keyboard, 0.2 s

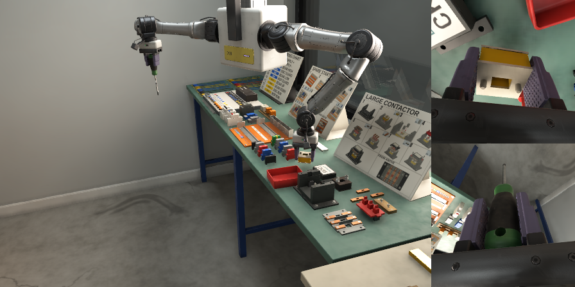R -324 358 1811, 0 100 0, -92 0 38, 31. L 317 705 1413, 0 100 0, -94 0 35, 52. Base. Camera 763, -3 40 92, 100 7 0

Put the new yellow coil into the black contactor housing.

R> x31 L> a1 r23 s40 q6 x10
